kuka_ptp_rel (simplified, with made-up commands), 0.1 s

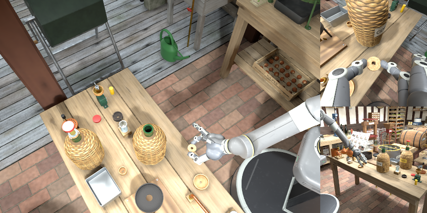R joints -27 20 9 126 73 -24 44, 593 280 134, 69 13 -72, 22 -97 3, 33, tips 0 -29 175, 30 109 170, 0 27 177, -30 108 170. Torso joints 642. Base. Camera 506 721 1249, 26 -43 -86, -86 -51 0

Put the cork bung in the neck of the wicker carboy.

PTP_REL {A1 0.61, A2 -1.53, A3 0.97, A4 -1.39, A5 8.74, A6 -0.69, A7 -7.96}
GRIP(18.7)
SET_index({index_x 0.0, index_y -1.2, index_z 0.9})
SET_ring({ring_x 0.0, ring_y -1.7, ring_z 0.7})
